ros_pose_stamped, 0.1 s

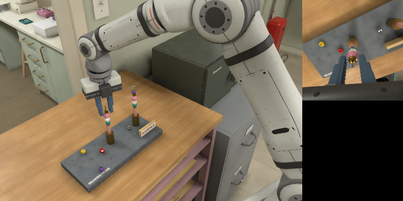R 577 259 172, 0 0 -100, -3 -100 0, 22. Camera -66 443 688, 71 -38 -60, -49 -87 -2
pose: {position: {x: 0.5766, y: 0.2591, z: 0.1716}, orientation: {x: 1.000, y: -0.014, z: -0.001, w: 0.001}}
gripper: {position: 0.0222}

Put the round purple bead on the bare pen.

pose: {position: {x: 0.5767, y: 0.2592, z: 0.1763}, orientation: {x: 1.000, y: -0.015, z: -0.001, w: 0.001}}
